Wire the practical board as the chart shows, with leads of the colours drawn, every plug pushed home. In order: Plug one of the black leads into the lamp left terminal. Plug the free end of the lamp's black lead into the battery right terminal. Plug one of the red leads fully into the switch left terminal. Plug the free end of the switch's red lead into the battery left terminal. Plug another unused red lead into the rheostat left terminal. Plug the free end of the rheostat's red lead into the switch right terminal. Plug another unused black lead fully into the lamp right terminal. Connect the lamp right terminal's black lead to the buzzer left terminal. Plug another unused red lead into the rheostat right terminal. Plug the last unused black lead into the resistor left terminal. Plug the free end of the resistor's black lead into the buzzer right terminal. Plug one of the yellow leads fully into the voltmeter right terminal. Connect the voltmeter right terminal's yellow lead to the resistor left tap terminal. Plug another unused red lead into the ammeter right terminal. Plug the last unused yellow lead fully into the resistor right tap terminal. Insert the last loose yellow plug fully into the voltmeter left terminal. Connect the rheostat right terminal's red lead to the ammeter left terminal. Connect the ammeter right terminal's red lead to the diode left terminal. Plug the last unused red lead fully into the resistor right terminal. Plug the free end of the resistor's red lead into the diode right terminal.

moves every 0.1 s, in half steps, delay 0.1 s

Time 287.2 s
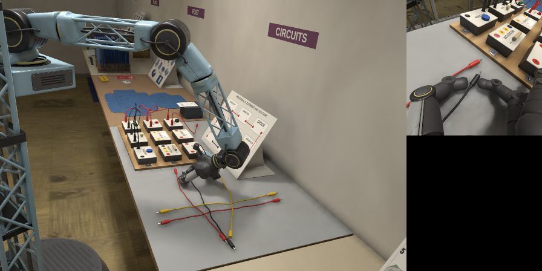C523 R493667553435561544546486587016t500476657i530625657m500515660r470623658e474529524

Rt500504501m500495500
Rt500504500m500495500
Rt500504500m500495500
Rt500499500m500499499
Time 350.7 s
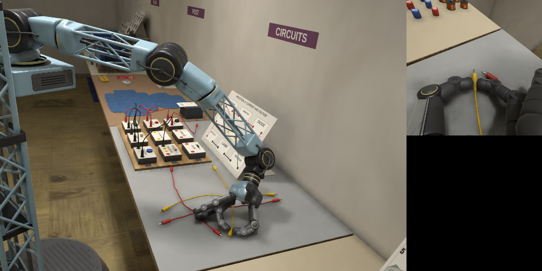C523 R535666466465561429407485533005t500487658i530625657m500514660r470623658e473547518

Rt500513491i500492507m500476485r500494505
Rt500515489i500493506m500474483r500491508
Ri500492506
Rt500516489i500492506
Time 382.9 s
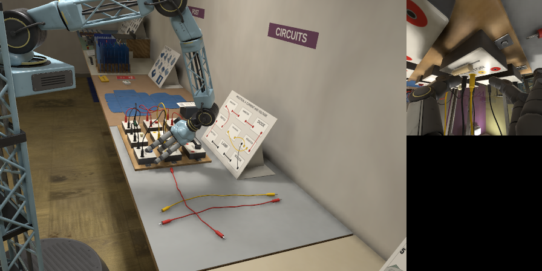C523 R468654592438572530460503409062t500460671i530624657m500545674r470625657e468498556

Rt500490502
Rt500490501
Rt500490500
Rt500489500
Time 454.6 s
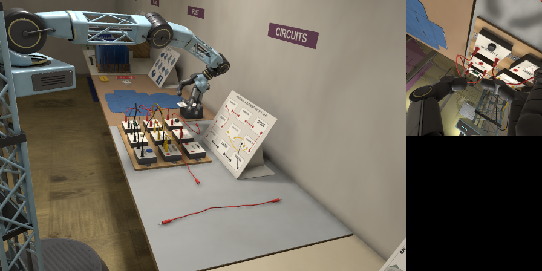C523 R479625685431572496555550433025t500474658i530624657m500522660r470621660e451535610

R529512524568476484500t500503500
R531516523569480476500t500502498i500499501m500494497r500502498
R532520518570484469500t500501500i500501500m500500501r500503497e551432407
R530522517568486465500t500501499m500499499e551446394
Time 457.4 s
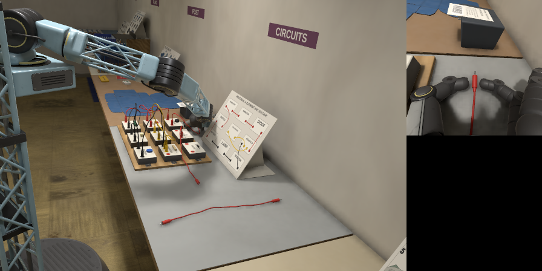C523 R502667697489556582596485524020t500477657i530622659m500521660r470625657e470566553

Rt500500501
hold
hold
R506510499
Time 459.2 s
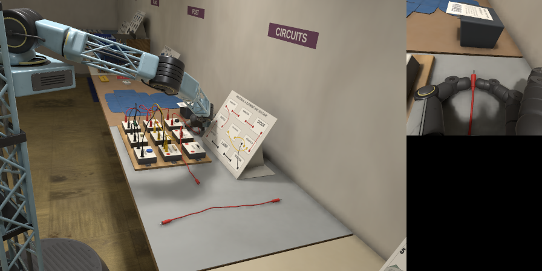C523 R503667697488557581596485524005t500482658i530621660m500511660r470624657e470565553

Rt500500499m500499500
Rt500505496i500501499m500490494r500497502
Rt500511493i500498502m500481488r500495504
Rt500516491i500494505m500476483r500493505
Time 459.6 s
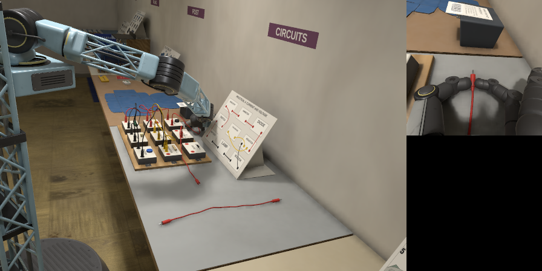C523 R503667697489557581596485524005t500482657i530620661m500510660r470624657e470565553

Ri500492506r500492506
Rt500517490i500492506m500475482
Ri500493505r500492506
Ri500493504
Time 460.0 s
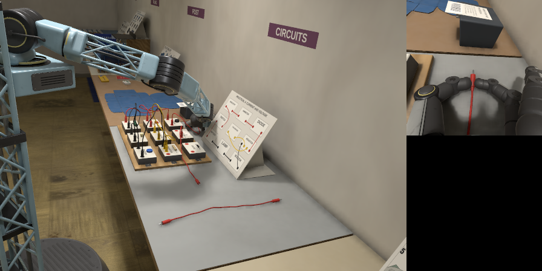C523 R503667697489557581596484524004t500483658i530611668m500510660r470622658e470565553

hold
Ri500495503
R500506500i500493504r500492506
R500500500
R498482499497502503500
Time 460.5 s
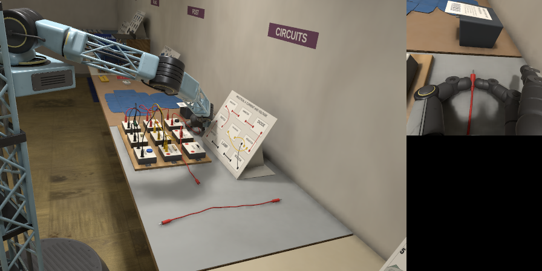C523 R504667697489557581596484524004t500483658i530603673m500510660r470620659e470564553

R494458498492504506500i500497501r500492506
R494442498484510507500t500515491i500497501m500476484r500492505e518400520
R495442496478514508500t500516491i500497501m500475483r500493505e512374533
R493442496475514508500t500516490i500496501m500474482r500494504e505370548
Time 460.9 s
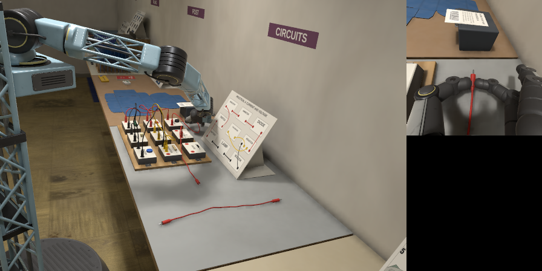C523 R503658696492563577598489519004t500483658i530598675m500510660r470611666e473546556

R494444495472514508500i500497501r500495503
R492450491471516507500m500474481r500494504e483366571
R492454491472518506500e473372571
R492458491471520504500r500495503e462380580
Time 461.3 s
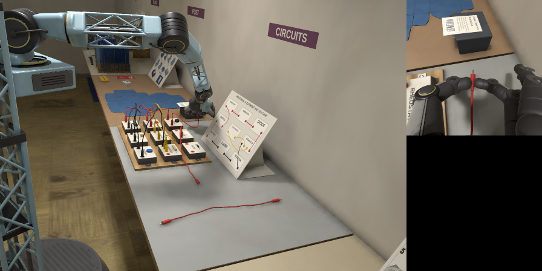C523 R501648695496576565600498509004t500483658i530594676m500510661r470605670e470520568

R493456489466520503500r500494503e447378596
R490456487462522502500r500494503e432380605
R488454483459524502500e423394605
R490450481452528505500r500496503e419414602
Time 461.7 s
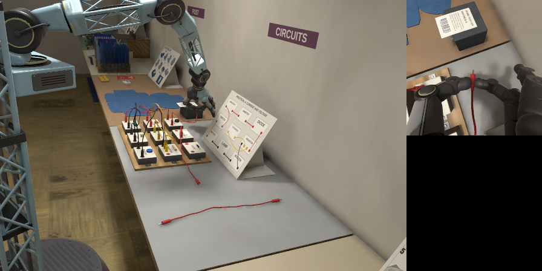C523 R499639692502588547600501493004t500483658i530594676m500510661r470598674e458497587

R489446478448530506500e417434600
R487450471445534509500e424458595
R485458464444536514500
R484470453446538518500
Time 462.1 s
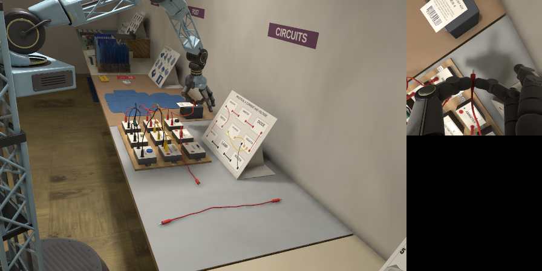C523 R497629685503599513595502469004t500483659i530594676m500510661r470595676e444487604

R481484445449540520500
R478496438454542524500
R478504432457542527500
R478512430460542529500
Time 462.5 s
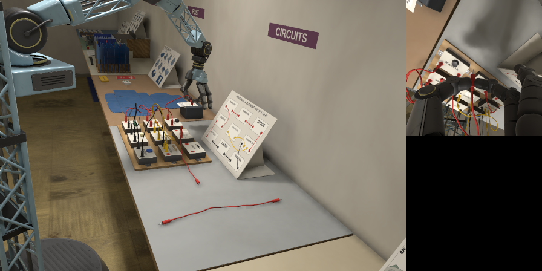C523 R492626673486597482581501441004t500483659i530594676m500510661r470595676e442495612

R474518431465542530500
R468530435472540531500
R465542435477536528500
R463556444484528523500e533558476
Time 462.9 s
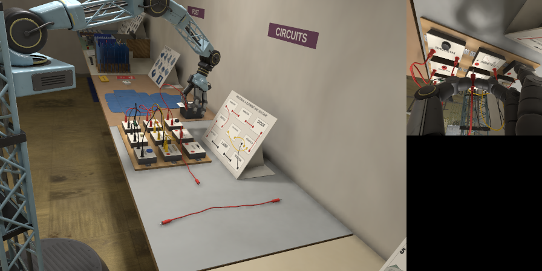C523 R486630659459586470559501420004t500483659i530594676m500510661r470595677e448508610

R462566455489520517500
R467566468494512511500
R475560480498506506500t500514491i500499501m500478484r500498500
R486544489t500512493m500481487
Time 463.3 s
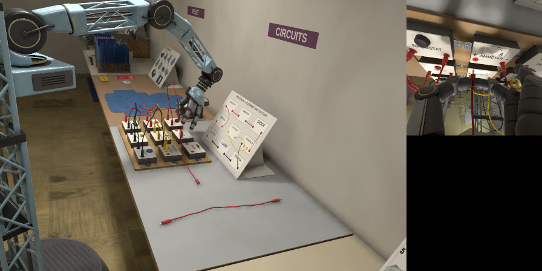C523 R478643651447579471548500413004t500483659i530594676m500510661r470595676e451517608

R494528495t500514492m500480487
R498512499t500515491m500478485r500499501
R500506500t500517490i500500499m500476483r500499501
Rt500518489i500501499m500473481
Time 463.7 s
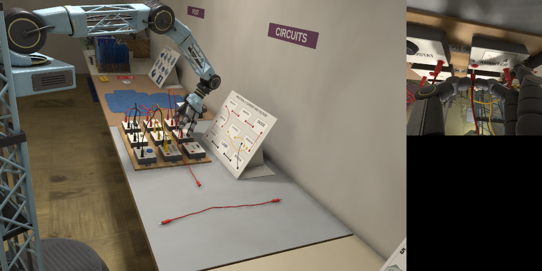C523 R477648649446579471548500412004t500483659i530593677m500510661r470596676e452519608

hold
Rt500518488
hold
hold
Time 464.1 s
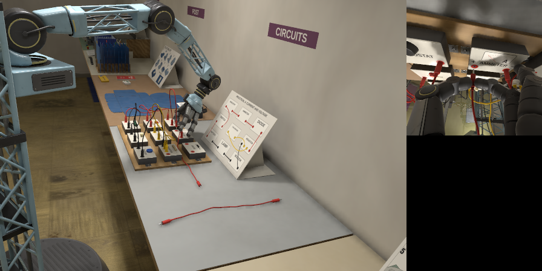C523 R477648649446579471548500412004t500483659i530594676m500510661r470596676e452519608

Rt500519488i500507497r500507496
Ri500515492r500515491
Ri500515492m500472480r500515491
Rt500518488i500515491r500515490
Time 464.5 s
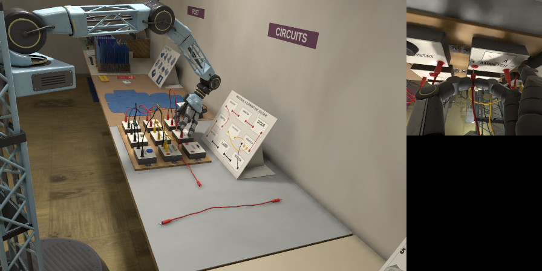C523 R477648650446579471548500412003t500484659i530606670m500510662r470608669e452519608

Ri500514490r500513490
Ri500514489r500511492
Ri500512490
Ri500507494r500504497
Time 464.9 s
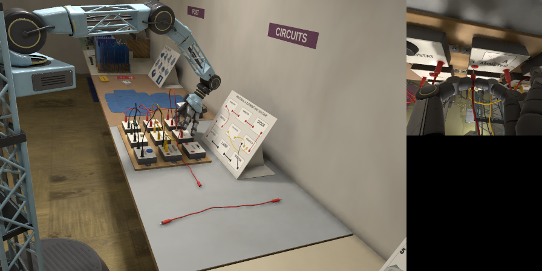C523 R477648649446579471548501412003t500484659i530623658m500510662r470622659e452519608

hold
hold
R501500498499504504500
R501502498496508507500
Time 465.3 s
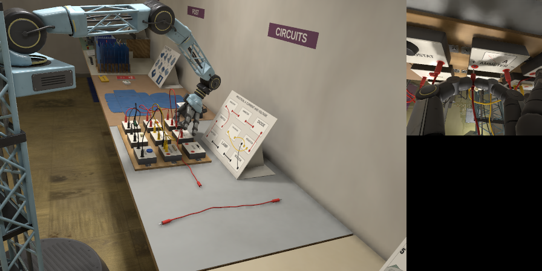C523 R477648649445579471547501412003t500484659i530626656m500510662r470624658e452520607

R504506498496512507500
R504504498498512509500
R503506497
R501506498
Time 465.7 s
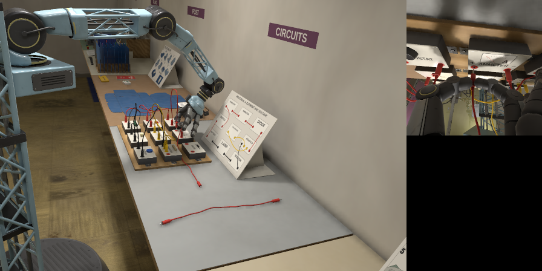C523 R478649649439575474541502409003t500484659i530626656m500510662r470624658e454525606

hold
hold
hold
R498502499
R498504499
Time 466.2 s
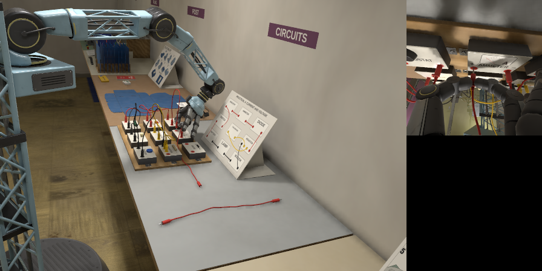C523 R478650649439575474541502409003t500484659i530626656m500510662r470624658e454526606

R498506499
R500510500
R500510500
R500510500
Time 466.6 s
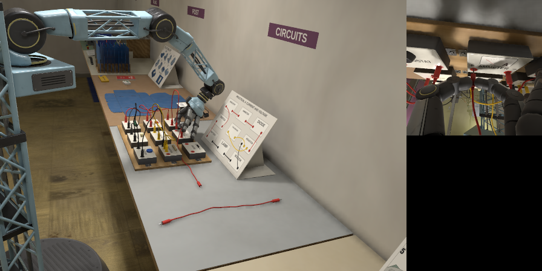C523 R477651649439575474541502409003t500484659i530626656m500510662r470624658e454527606

R500508500
hold
hold
hold
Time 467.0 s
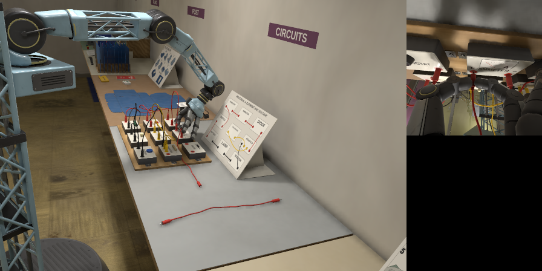C523 R478652649439575474541502409003t500484659i530626656m500510662r470624658e454528606

R500504500
R500506500
R498510499
R497516500
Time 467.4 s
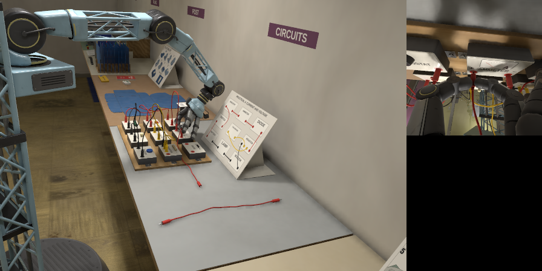C523 R478652649439575474541502409003t500484659i530626656m500510662r470624658e454528606

R497518500
R497520497
R497518497
hold
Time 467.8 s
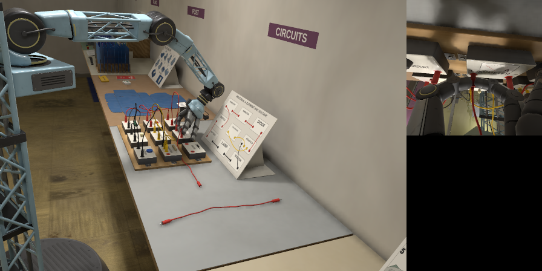C523 R478654649439575474541502409004t500484659i530626656m500510661r470624658e454530606

R498516499
hold
hold
hold
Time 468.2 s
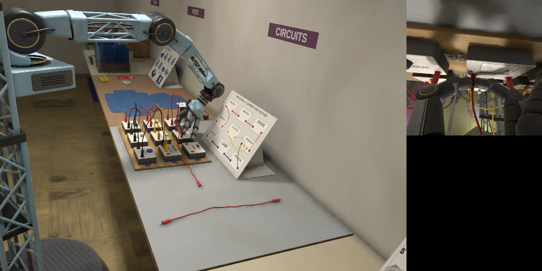C523 R478654649439575474541502409004t500484659i530626656m500510661r470624658e454530606

R497510497t500509494m500484491r500501499
R497508497t500500501m500499500r500501500
R497506497t500499500m500501500r500499500
Rr500499501
R497502500t500499500m500502500
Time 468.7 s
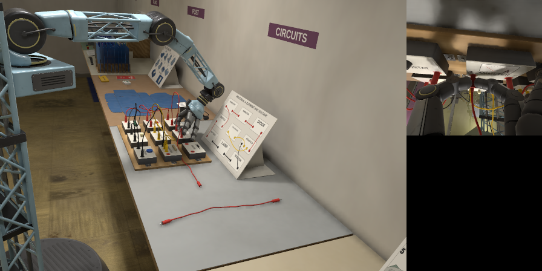C523 R477655649439575474541502409004t500483659i530626656m500510661r470623658e454530606

Rt500498500m500502500
Rt500494500m500505500
R500498500t500491499i500500501m500509499
R504494501t500491499m500511499r500501499
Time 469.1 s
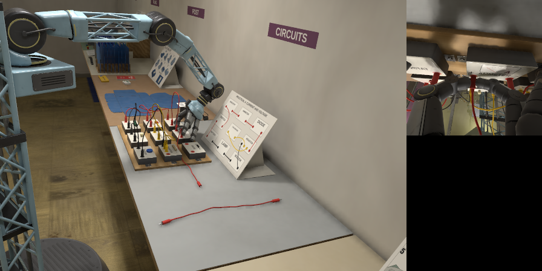C523 R477655649439575474541502409014t500478659i530626655m500515661r470624658e454530606

R509486502t500491499i500499501m500511499
R518476507t500490501m500511500
R527464512t500490501m500511500
R534452515t500489506i500502498m500512503
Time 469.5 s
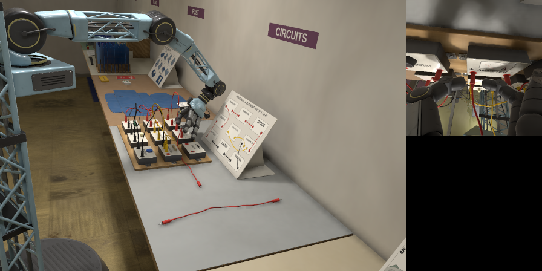C523 R481650650439575474541502409038t500467659i530623659m500529660r470625657e454529606

R538442516t500488511m500512509
R541432516501500498500t500489514m500507511
R539428512501502496500t500491512m500505511e507476488
R535430495503504490500t500496506m500506508e513436472
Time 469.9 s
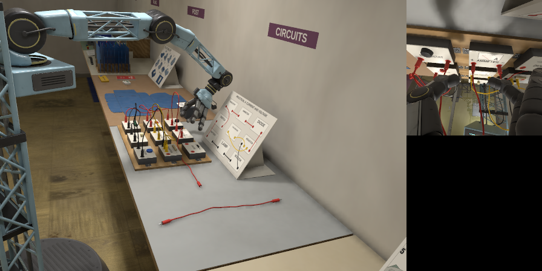C523 R489636653440576475540502408064t500454673i530623659m500541672r470625657e454526605

R531436479507506482500t500498503e511394462
R527444468511506478500t500501499m500503502
R522454461513506475500t500502499
R521464455513508472500t500502498
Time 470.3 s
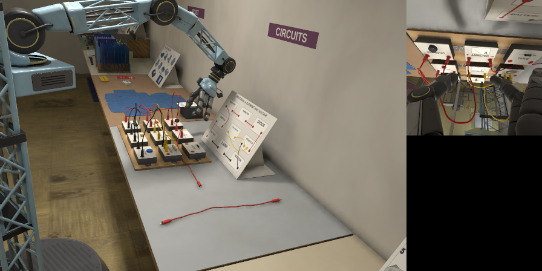C523 R495625648452586483537502407071t500452675i530623659m500546677r470625657e455503597

R521466453513510472500t500501499
R522468445513512469500
R521470437515516466500t500499500
R523472428515518463500
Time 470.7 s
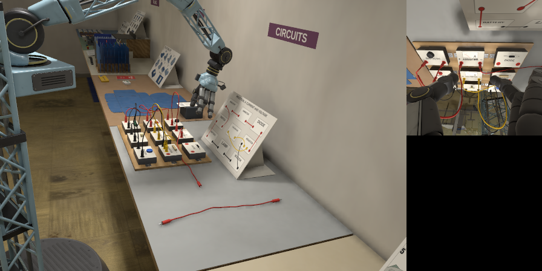C523 R500619637471596495529504404070t500453674i530623659m500546677r470625657e451478585

R526478415516524462500e466396431
R528486406516532459500e466406428
R530494395517540460500
R530502388520546460500
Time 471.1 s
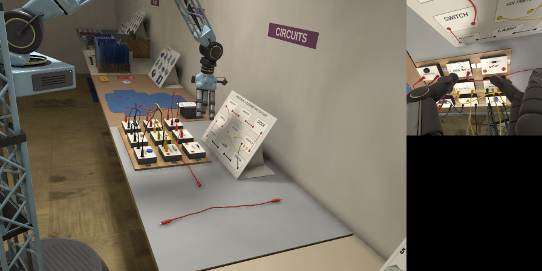C523 R506616617500599510509510401071t500452674i530623659m500546677r470625657e444459571

R528506394521544465500
R524506411520536473500
R521506424518530478500
R520508426517528480500
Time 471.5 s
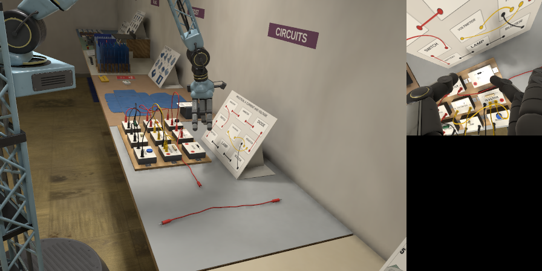C523 R512617598525595521486525404071t500452674i530623659m500546677r470625657e444453555

R519510427517530480500
R517510426517530480500e520514400
R515514422512532482500e518518409
R512520414504538485500e514516452
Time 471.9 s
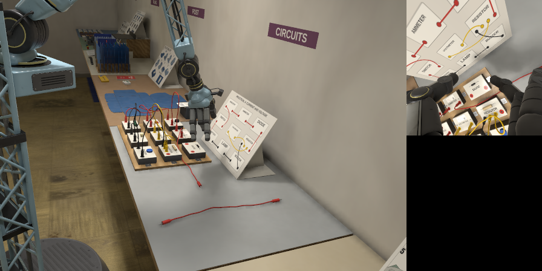C523 R516619582543587523470538413071t500452674i530623659m500546677r470625657e447455536

R504528413496540489500
R498530421485540493500e508510550
R493532427478542495500e506512578
R489534431474542494500e507520602
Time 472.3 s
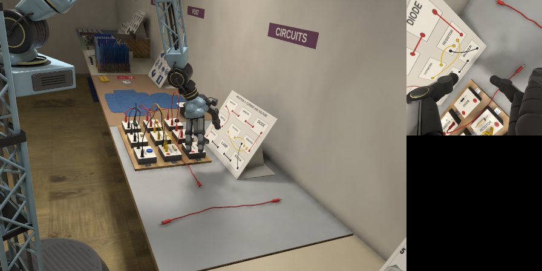C523 R516625564552585503448535422071t500452674i530623659m500546677r470625657e449457541

R489536431471542494500e508530616
R490536440471540494500e506540627
R488538451470540496500e504550633
R487538466470538499500
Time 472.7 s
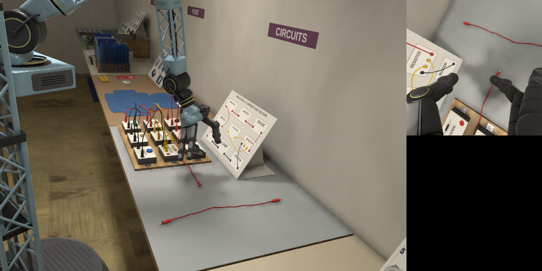C523 R514633550551581472428523435071t500452674i530623659m500546677r470625657e451465562

R489534485475532502500
R490530500478526508500e503552578
R491530505480524509500e515550538
R488536511477526509500e531564510
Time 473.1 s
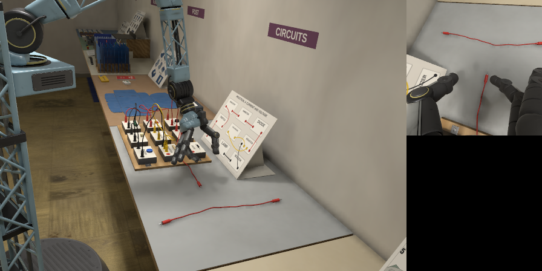C523 R511639547540577450415511448071t500452674i530623659m500546677r470625657e453475577

R486546517473530514500e541582498
R484552523470534517500e540598507
R482556524469534516500e535614526
R484558523469530513500
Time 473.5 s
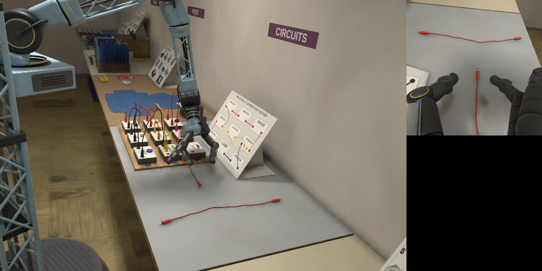C523 R507649550518568429405493469071t500452674i530623659m500546677r470625657e461494579

R486554517474524510500
R490548512481516505500
R495534506489508501500
R497522503
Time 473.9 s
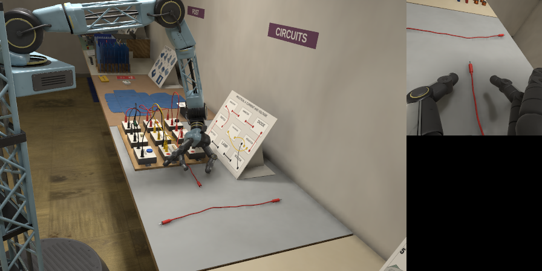C523 R504659552504557418403484484071t500452674i530623659m500546677r470625657e464513584

R502508501
R500504500500500500500
hold
hold
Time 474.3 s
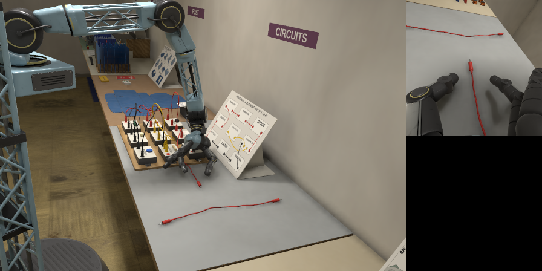C523 R504660552504556418403484484071t500452674i530623659m500546677r470625657e464515584

R501500498t500502496i500502498m500497496
R502500494t500506491m500494491
R502504488t500509487m500491487
R503506484t500510487m500491488
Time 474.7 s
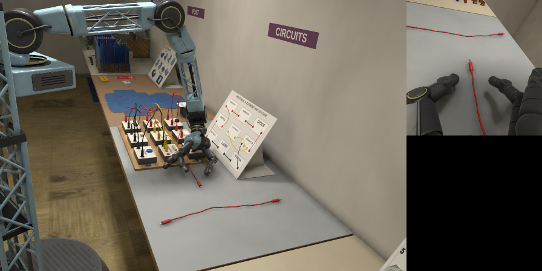C523 R505660551504557418403484484058t500458667i530622659m500539668r470625657e464515584

R504506483500502500500t500509491m500490492
R505504481t500506495m500490496
R505506481500502500500t500504498m500491499
R504506480t500503500m500495500
